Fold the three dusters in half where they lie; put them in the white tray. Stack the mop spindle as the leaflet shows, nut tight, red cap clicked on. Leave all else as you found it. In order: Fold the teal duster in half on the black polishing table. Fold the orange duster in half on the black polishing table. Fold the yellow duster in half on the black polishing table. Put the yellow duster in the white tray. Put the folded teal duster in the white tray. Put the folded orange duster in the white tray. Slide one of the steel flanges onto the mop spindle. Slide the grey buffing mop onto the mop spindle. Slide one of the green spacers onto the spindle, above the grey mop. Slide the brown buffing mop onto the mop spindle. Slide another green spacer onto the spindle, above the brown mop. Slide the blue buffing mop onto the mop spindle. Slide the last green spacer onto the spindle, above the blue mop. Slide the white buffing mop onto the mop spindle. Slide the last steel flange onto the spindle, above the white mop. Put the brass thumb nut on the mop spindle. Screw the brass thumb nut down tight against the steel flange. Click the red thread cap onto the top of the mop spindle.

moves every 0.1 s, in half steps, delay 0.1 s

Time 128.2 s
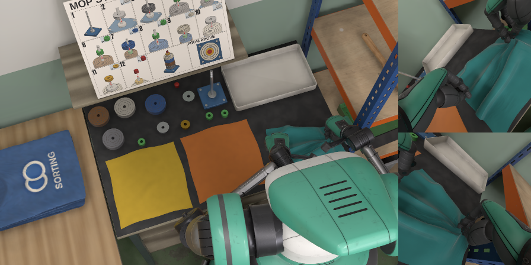C566 R596919426500600499470500595000t511546621i522551626m504558625r487548622l472549609e644874329 L553919413500600499493499400000t511447622i522455621m503436625r487450622l472447609e482877338

L503498497502502499500t502518505i502483504m500492501r500491501l498489502
L503496495504502499500t500536505i503469504m501484501r499473501l499476501
L503496495506502500500t501537502i500466501m501482500r500473500l500473500
L504498493506504500500t502524499i499478499r501481499
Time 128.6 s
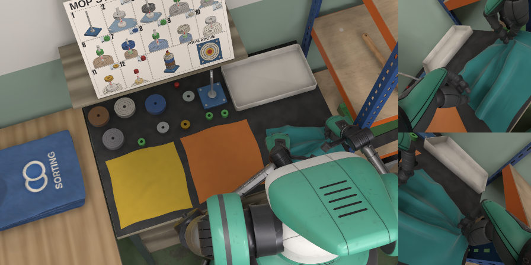C566 R597919426500600499470500595000t511546621i522551626m504558625r487548622l472549609e644874329 L554918412500600502492502400031t511473628i524431625m504424626r487431623l470429611e481877337

L505498491506504500500t502514498i498490499r501489499l502489498
L505498491506504500500t502505498
L506498491504504499500
L506498493504504499500i499500501
